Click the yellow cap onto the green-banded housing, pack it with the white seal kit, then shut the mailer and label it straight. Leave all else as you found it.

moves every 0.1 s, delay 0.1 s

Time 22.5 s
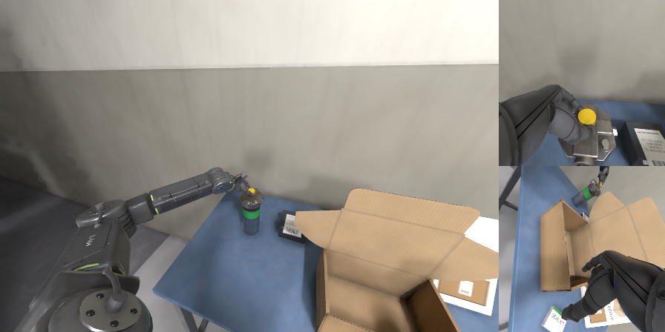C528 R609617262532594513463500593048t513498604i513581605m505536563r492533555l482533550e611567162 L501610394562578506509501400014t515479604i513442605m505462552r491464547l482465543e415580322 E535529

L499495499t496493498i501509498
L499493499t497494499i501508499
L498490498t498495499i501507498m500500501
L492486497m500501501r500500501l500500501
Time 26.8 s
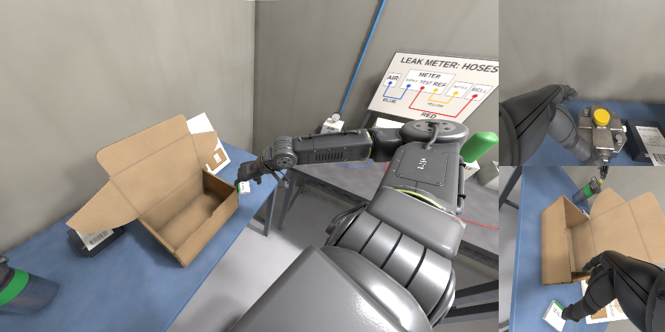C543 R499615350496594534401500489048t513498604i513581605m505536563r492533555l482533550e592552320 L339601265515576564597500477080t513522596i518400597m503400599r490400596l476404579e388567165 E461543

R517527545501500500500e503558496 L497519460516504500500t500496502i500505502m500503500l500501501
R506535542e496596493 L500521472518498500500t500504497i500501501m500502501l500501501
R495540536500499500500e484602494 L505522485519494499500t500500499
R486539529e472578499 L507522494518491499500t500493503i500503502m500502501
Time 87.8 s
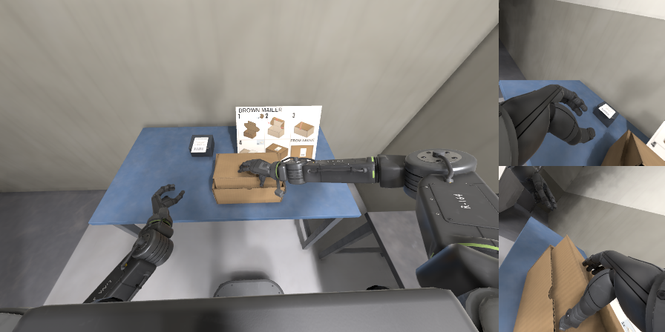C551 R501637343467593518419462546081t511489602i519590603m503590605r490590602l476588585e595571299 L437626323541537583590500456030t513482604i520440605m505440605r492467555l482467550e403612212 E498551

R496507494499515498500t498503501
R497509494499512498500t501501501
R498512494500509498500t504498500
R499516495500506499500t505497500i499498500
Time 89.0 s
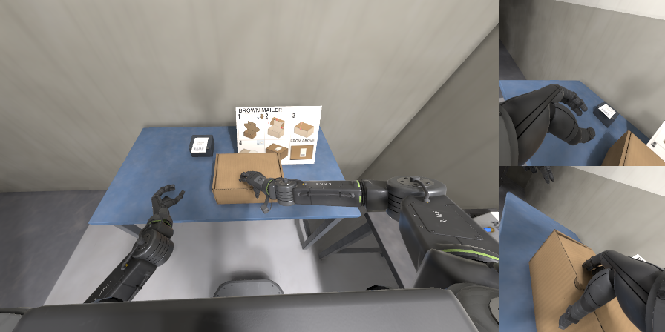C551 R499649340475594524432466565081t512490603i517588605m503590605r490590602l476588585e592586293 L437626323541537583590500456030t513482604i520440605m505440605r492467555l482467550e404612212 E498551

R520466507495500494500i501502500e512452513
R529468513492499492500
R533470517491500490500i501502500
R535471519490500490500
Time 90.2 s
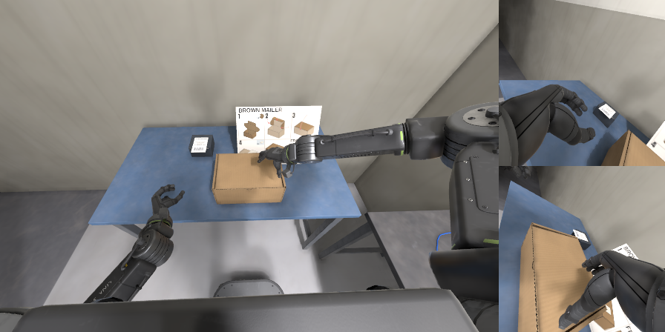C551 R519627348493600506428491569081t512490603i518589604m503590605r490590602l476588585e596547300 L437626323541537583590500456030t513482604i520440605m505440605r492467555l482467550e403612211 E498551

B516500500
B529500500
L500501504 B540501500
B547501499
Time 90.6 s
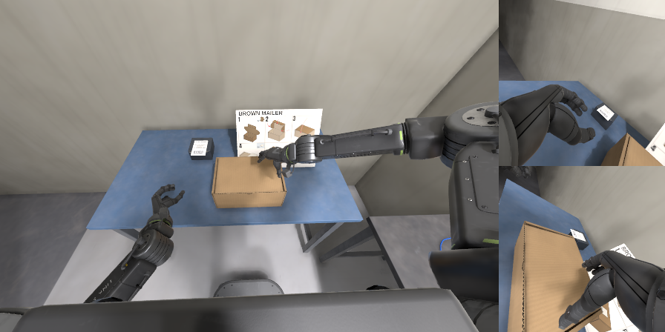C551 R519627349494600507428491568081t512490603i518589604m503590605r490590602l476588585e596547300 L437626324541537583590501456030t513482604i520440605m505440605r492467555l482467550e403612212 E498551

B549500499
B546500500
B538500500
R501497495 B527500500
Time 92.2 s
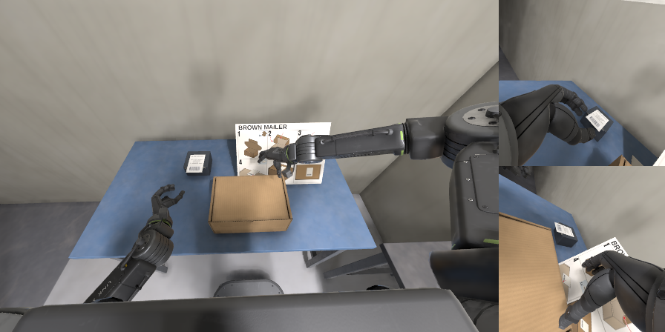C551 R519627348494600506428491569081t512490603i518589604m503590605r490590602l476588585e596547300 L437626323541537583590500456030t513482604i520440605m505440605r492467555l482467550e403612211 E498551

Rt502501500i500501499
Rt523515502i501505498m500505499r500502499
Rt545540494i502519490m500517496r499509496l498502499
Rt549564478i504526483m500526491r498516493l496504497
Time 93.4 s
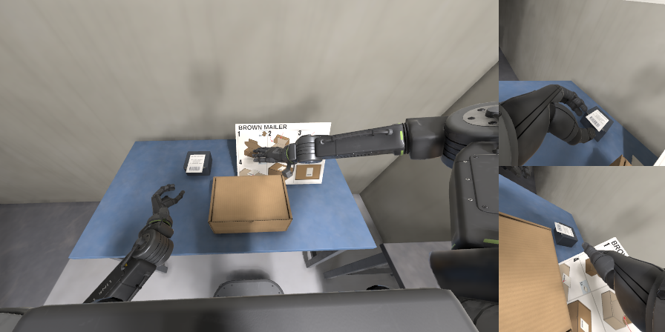C551 R519627348494600506428491569023t548587563i522616586m503629586r485622582l467601575e596547300 L437626323541538583589502455030t513482604i520440605m505440605r492467555l482467550e403612212 E498551

L498503522503506527500
L498504527503508534500e491501531
Rt501500500 L498504530503509537500e489500534
L498505531503510538500e489498533
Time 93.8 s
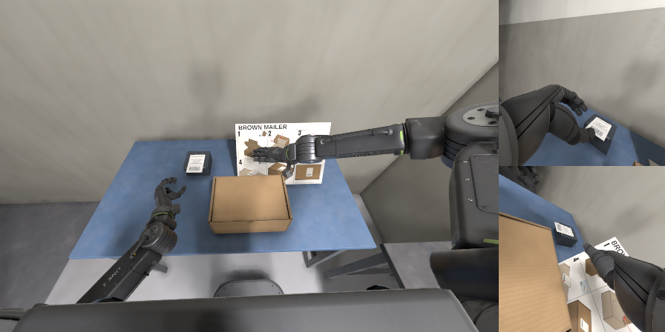C551 R519627348494600506428491569024t547587563i522618585m503629586r485622582l467601574e596547300 L437628332533547582580532449030t513482604i520440605m505440605r492467555l482467550e402613218 E498551

L498507531503510538500e492499532
Rt498501500 L498509530503510537500e495499530
Rt497501500 L498513529504509537500e497500529
L498519529504509536500
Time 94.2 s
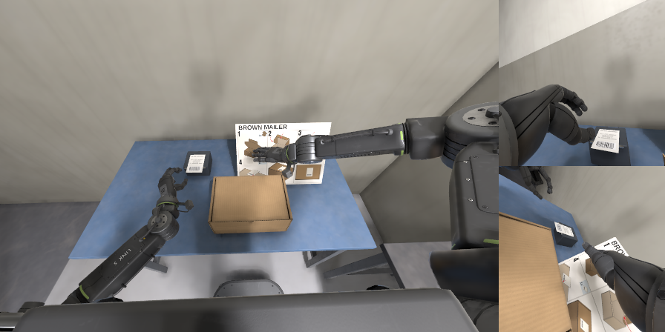C551 R519627348494600506428491569024t547587563i522618585m503629586r485622582l467601574e596547300 L436631343518556581551565443030t513482604i520440605m505440605r492467555l482467550e399613230 E498551

L499529528503509536500
Rt501500500 L499537526502508532500
L500539520502507526500
L500533513501505518500
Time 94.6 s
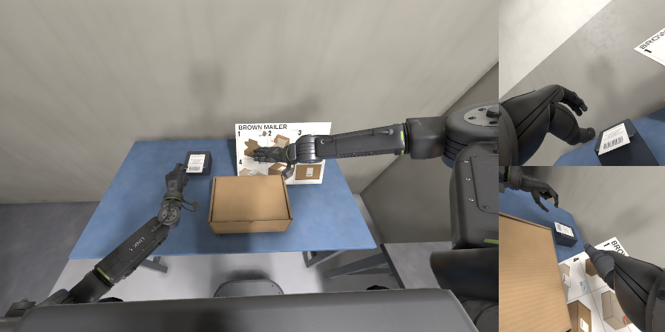C551 R519627348494600506428491569023t546587563i522618585m503629586r485622582l467601574e596547300 L434641353502557582513581443030t513482604i520440605m505440605r492467555l482467550e401614239 E498551

Rt501500500 L500520506
hold
hold
hold
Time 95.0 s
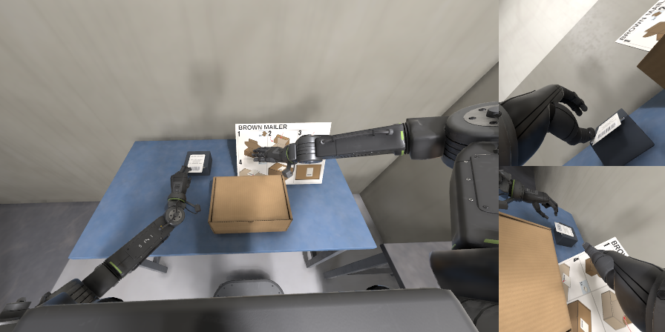C551 R519627348494600506428491569024t548587563i522618585m503629586r485622582l467602574e596547300 L434648356498556583502583444030t513482604i520440605m505440605r492467555l482467550e404615244 E498551

Rt499501500
L500503501501500500500
L500514507504500501500
L500524513507500501500
L500528516508500500500
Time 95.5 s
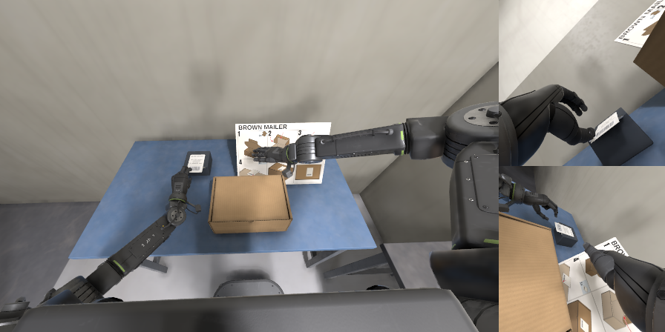C551 R519627348494600506428491569023t546587562i522618585m503629586r485622582l467602574e596547300 L434651357498554584501584446030t513482604i520440605m505440605r492467555l482467550e405616245 E498551

L500524517506501500500
L501517517504501500500
L500511516
L500506516501500500500
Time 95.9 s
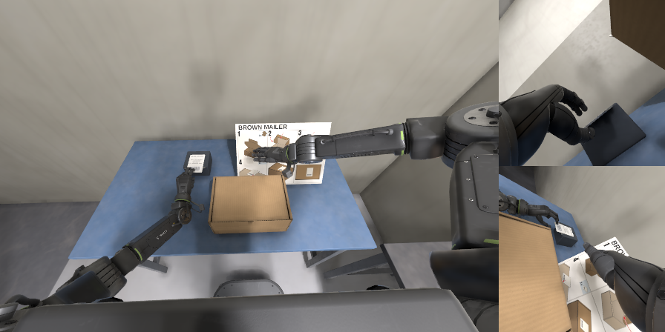C551 R519627348494600506428491569023t546587562i522618585m503629586r485622582l467602574e596547299 L434659364499547588501588453030t513482604i520440605m505440605r492467555l482467550e412617255 E498551

L499502514
L500500509
hold
hold
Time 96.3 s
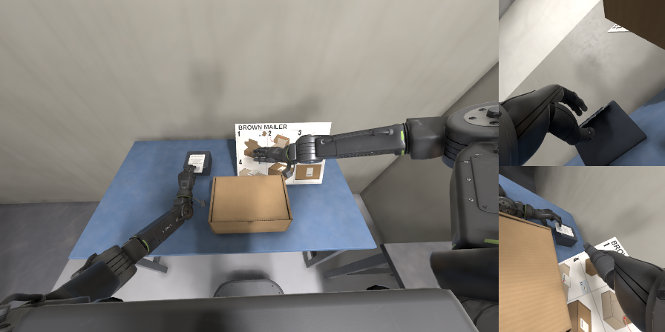C551 R519627348494600506428491569023t546587562i522618585m503629586r485622582l467602574e596547299 L434660369499547588501588453030t513482604i520440605m505440605r492467555l482467550e415617261 E498551

L500499499t500496500i500504500m500504500
Lt500495500
Li500504500m500504500
Lt500496500i500504500m500504500
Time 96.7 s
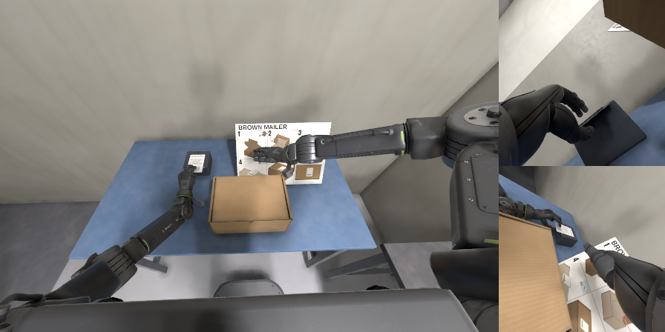C551 R519627348494600506428491569023t546587562i522618585m503629586r485622582l467602574e596547299 L434660369499547588501588453023t513478604i520443605m505443605r492467555l482467550e416617262 E498551

Lt500496500i500504500m500504500
Li500504500m500504500
Lt500496500i500504500m500504500
Lt500496500i500504500m500504500
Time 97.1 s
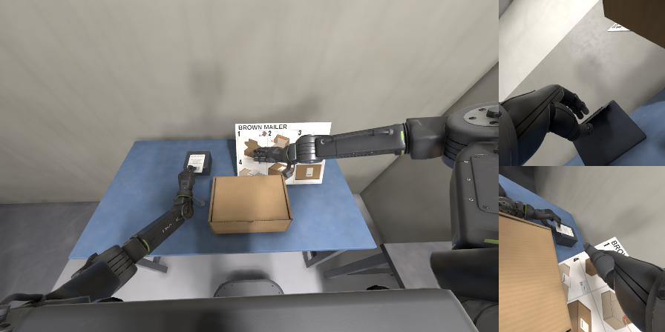C551 R519627348494600506428491569023t546587562i522618585m503629586r485622582l467602574e596547299 L434660369499547588501588453014t513474604i520447605m505447605r492467555l482467550e416617262 E498551

Lt500496500i500505500m500504500
Lt500496500i500505500m500504500
Lt500496500i500505500m500505500
Lt500496500i500505500m500505500
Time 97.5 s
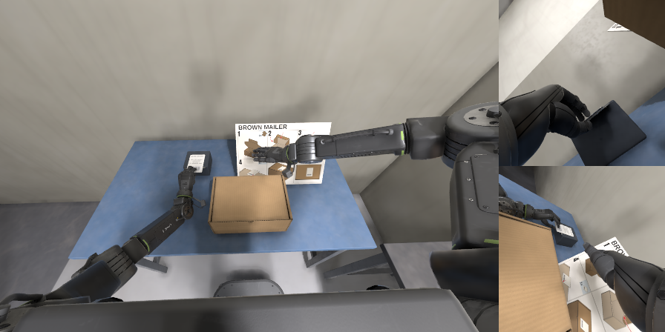C551 R519627348494600506428491569023t546587562i522618585m503629586r485622582l467602574e596547299 L434660369499547588501588453005t513470604i520453605m505452605r492467555l482467550e416617262 E498551

Lt500496500i500505500m500505500
Lt500495500i500500499m499500500
Lt500496499i499502499m500502499
Lt500492497i499504498m500504498r500499498l500500499
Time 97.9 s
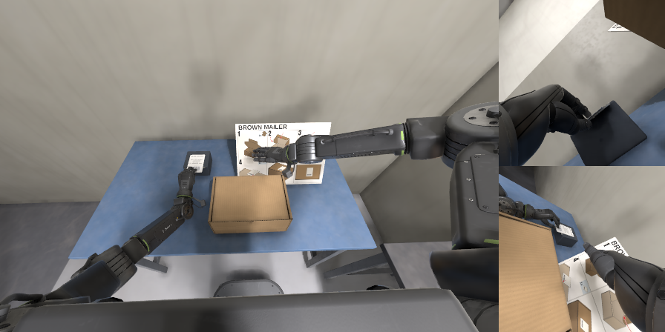C551 R519627348494600506428491569023t546587562i522618585m503629586r485622582l467602574e596547300 L434660369499547588501588453001t513468605i520455606m505454606r492467555l482467550e415617262 E498551

Lt501489495i498508497m500507496r500500497l501500498
hold
Li499506498r500500498l501500498
Lr500500498l500500498
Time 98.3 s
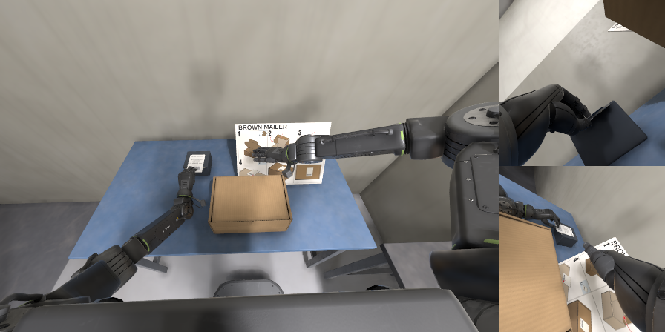C551 R519627348494600506428491569023t546587562i522618585m503629586r485622582l467602574e596547300 L434660369498547588501588453000t513466604i520455605m506455605r492466552l483467548e416617262 E498551

Lr500500498
Lr500500498l500500498
hold
Lr499500498l500499498
L501499497
L501494492
L501489487r500499498l500499499
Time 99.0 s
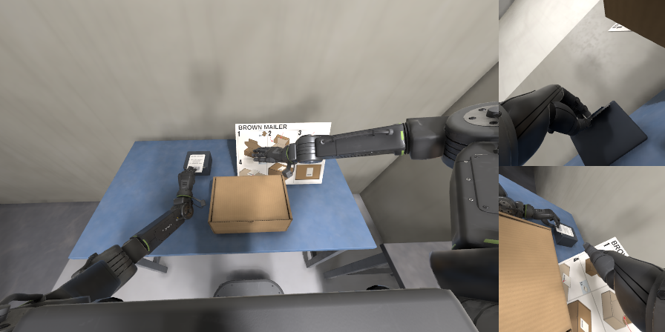C551 R519627348494600506428491569023t546587562i522618585m503629586r485622582l467602574e596547299 L434660369498547588501588453000t513466604i520456606m506455605r492467549l482467545e416617262 E498551

L501483483
L501477479
L500471482
L500467485
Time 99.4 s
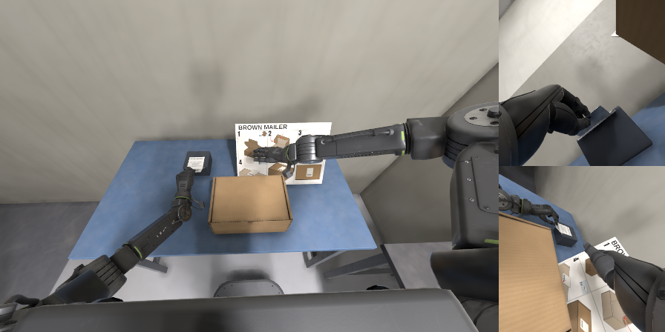C551 R519627348494600506428491569023t546587562i522618585m503629586r485622582l467602574e596547299 L434655364498547588501588453000t513465604i520456605m506456604r492466548l482466544e410617255 E498551

L500462488
L500456491
L500450493i498506497m499504498r500499499l500499499
L501446495501500500500
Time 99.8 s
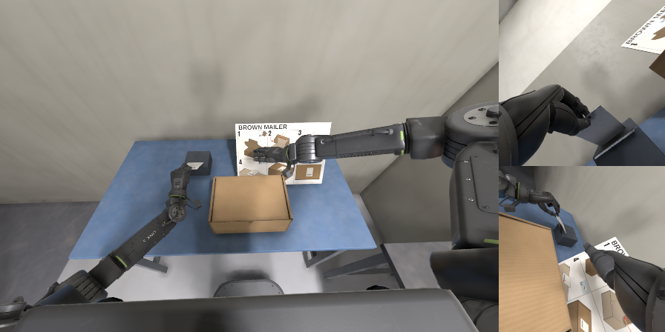C551 R519627348494600506428491569023t546587562i522618585m503629586r485622582l467602574e596547299 L434643360498548588501588452000t513465604i520456605m506456604r492466548l482466544e404615247 E498551

L501444497
L501451498
L501468499
hold
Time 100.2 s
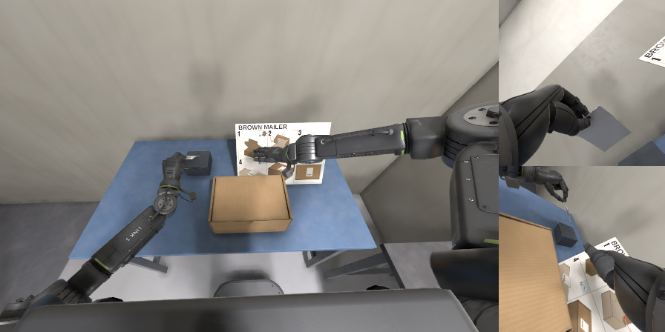C551 R519627348494600506428491569023t546587562i522618585m503629586r485622582l467602574e596547300 L434624359498547588501588453000t513465604i519456605m505456604r492465547l482465543e399612244 E498551

hold
hold
L500499499
B497500500
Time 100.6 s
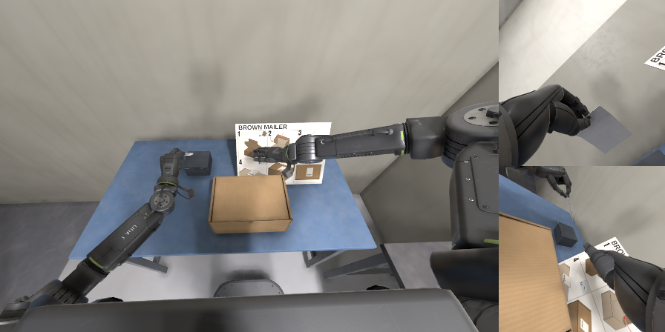C551 R519627348494600506428491569023t546587562i522618585m503629586r485622582l467602574e596547300 L434620359498547588501588453000t513465604i519456605m505456604r492465547l482465543e399612243 E498551

B487501501
B471501501
B458501502
B453501502
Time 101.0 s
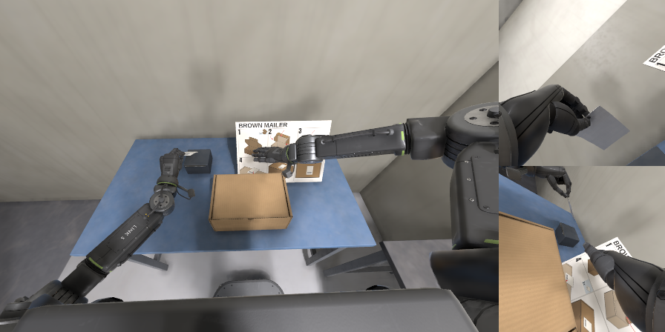C552 R519628346494600506428492569023t546587562i522618585m503629586r485622582l467602574e596547296 L434621357498548588501588452000t513465604i519456605m505456604r492465547l482465543e398611240 E498551

B457502502
B469502502
B485501501
hold
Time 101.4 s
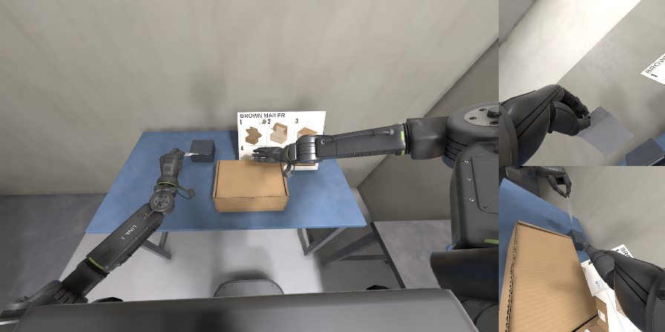C551 R519626349493600507428490568023t546587562i522618585m503629586r485622582l467602574e596547303 L434619360498546589501589454000t513465604i519456605m505456604r492465547l482465543e399612247 E498551

hold
hold
hold
hold
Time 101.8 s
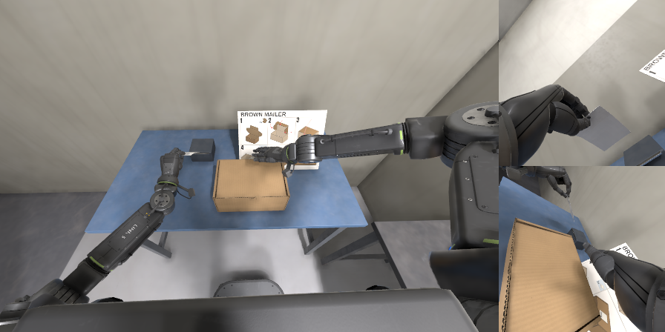C551 R519628348494600506428491569023t546587562i522618585m503629586r485622582l467602574e596547298 L434621359498547588501588453000t513465604i519456605m505456604r492465547l482465543e399612242 E498551

hold
hold
hold
hold
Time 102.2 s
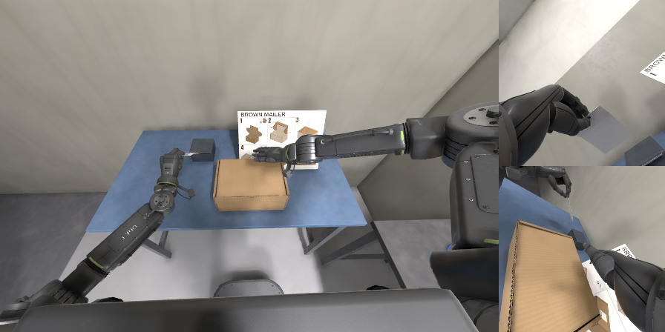C551 R519627348494600506428491569023t546587562i522618585m503629586r485622582l467602574e596547300 L434620359498547588501588453000t513465604i519456605m505456604r492465547l482465543e399612244 E498551

hold
hold
Re502507499
Re507519496
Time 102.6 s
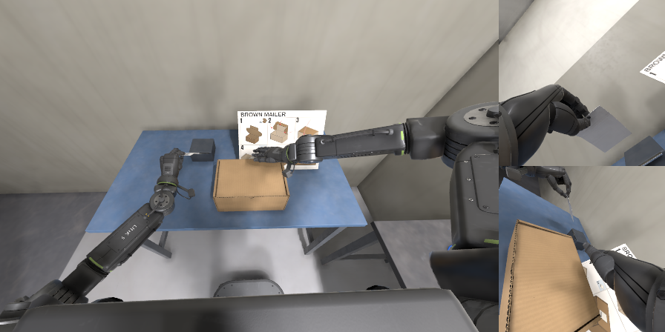C551 R519627348494600506428491569023t546587562i522618585m503629586r485622582l467602574e596547300 L434620359498547588501588453000t513465604i519456605m505456604r492465547l482465543e399612243 E498551

Re512531491
Re513538489
Re512541487
Re508542487
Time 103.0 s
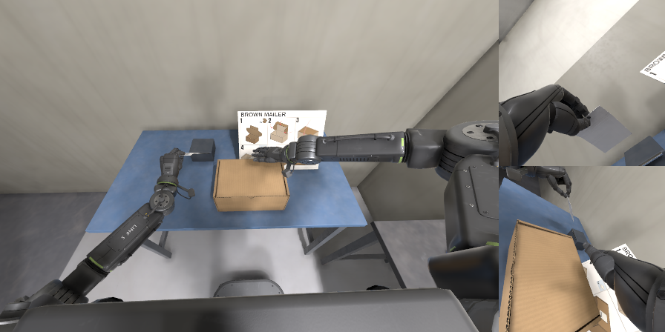C551 R519627348494600506428491569023t546587562i522618585m503629586r485622582l467602574e600556297 L434621359498547588501588453000t513465604i519456605m505456604r492465547l482465543e399612243 E498551

Re505541487
Re502542486
Re499542486
Re496543485
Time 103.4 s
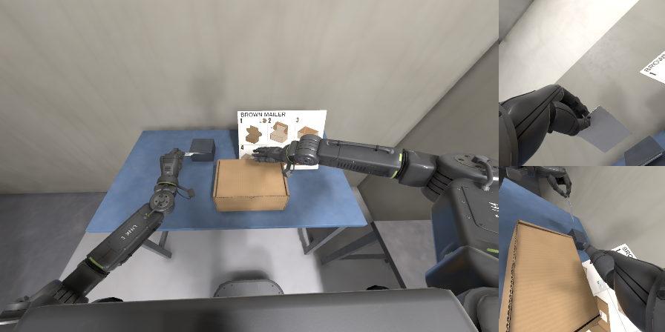C551 R519627348494600506428491568023t546587562i522618585m503629586r485622582l467602574e602570292 L434621359498547588501588453000t513465604i519456605m505456604r492465547l482465543e399612244 E498551

R501500499e494538487
Re495525491
hold
hold
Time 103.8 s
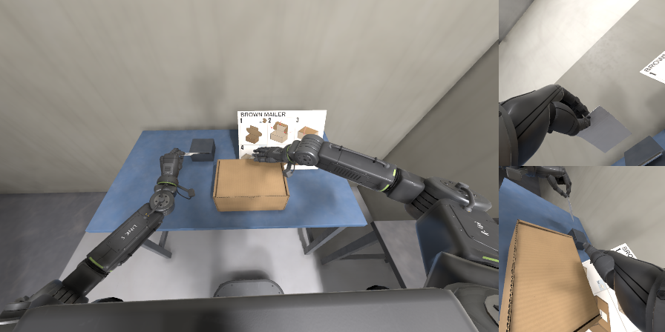C551 R519627348493600506428491568023t546587562i522618585m503629586r485622582l467602574e601583287 L434620359498547588501588453000t513465604i519456605m505456604r492465547l482465543e399612244 E498551

hold
R501500499 L502499499
R506502500501497501500 L512495497
R512505501501493501500 L525491494
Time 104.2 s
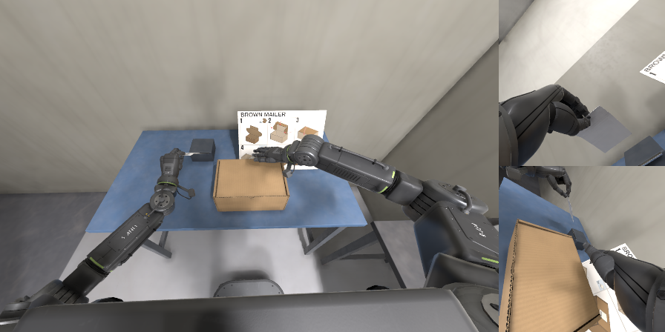C551 R519627348493600506428491568023t546587562i522618585m503629586r485622582l467602574e601584287 L435620359498547588501588453000t513465604i519456605m505456604r492465547l482465543e399612244 E498551

R521509503501488502500 L543485491501499500500
R528512505501485503500 L557480488e526517510
R532513506501483503500 L566479487501499499500e533519513
R533513506502482504500 L568482486e539520513
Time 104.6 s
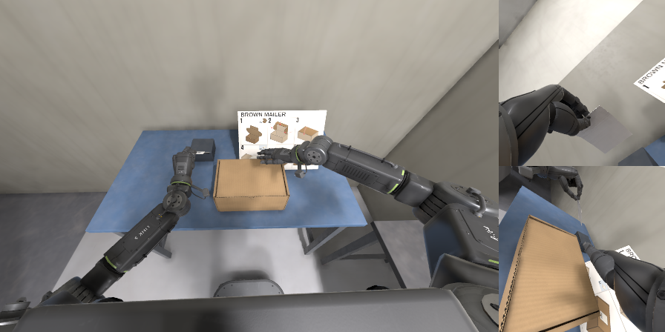C551 R527630350490599506418488557023t546587562i522618585m503629586r485622582l467602574e604582285 L450615356497546589502589454000t513465604i519456605m505456604r492465547l482465543e405616245 E498551

R532513506502482504500 L568488487501499499500e546520512
R532514506502482504500 L567495486e549519509
R532514506502481503500 L567504486502499500500e552516507
R530514506502482503500 L567511486e552514505
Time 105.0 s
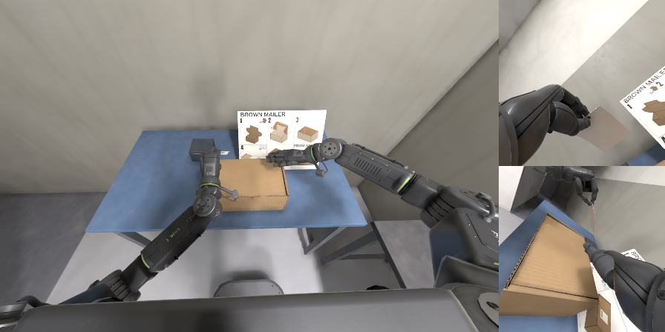C551 R538636352484599505409483537023t546587562i522618585m503629586r485622582l467602574e606582282 L474612351496546589503589454000t513465604i519456605m505456604r492465547l482465543e420623249 E498551

R525511505502484503500 L567517487e553510504
R519508503502488502500 L565519487501500499500e551507504
R511504501501493501500 L555518488
L542514490
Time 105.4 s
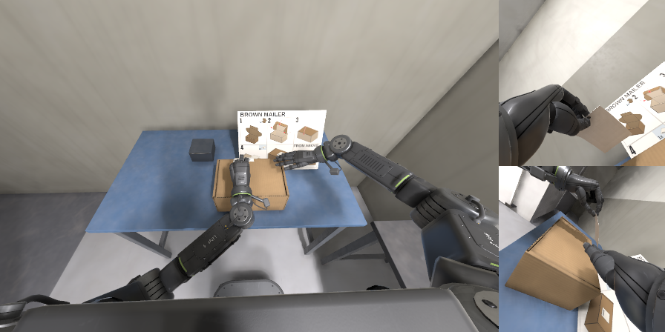C551 R546640354479598504404479519023t546587562i522618585m503629586r485622582l467602574e604585282 L498618347496544590504590456000t513465604i519456605m505456604r492465547l482465543e438627250 E498551

L523508494
L510503496
hold
hold
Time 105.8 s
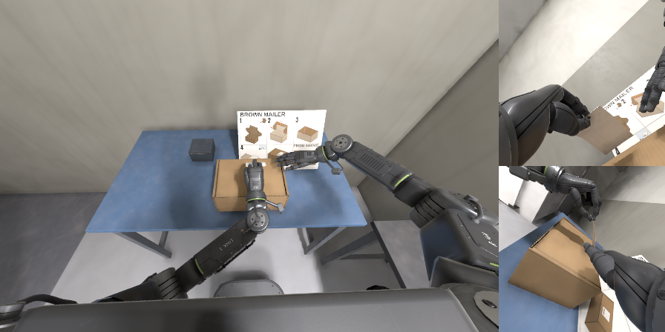C551 R547640354479598504404479518023t546587562i522618585m503629586r485622582l467602574e603586283 L506620345496544590504590456000t513465604i519456605m505456604r492465547l482465543e447627251 E498551

hold
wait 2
L498499499
L497499499
hold
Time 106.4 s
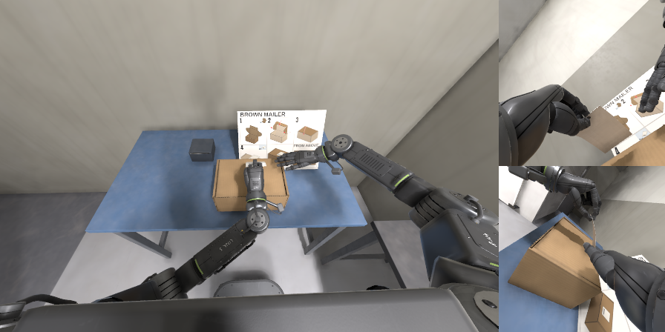C551 R547640354479598504404479518023t546587562i522618585m503629586r485622582l467602574e603585283 L506620345496544590504590456000t513465604i519456605m505456604r492465547l482465543e447627251 E498551

hold
hold
R496499501 L498506500499501500500
R492499502 L497513500498502501500
R490499503 L496518500497502501500
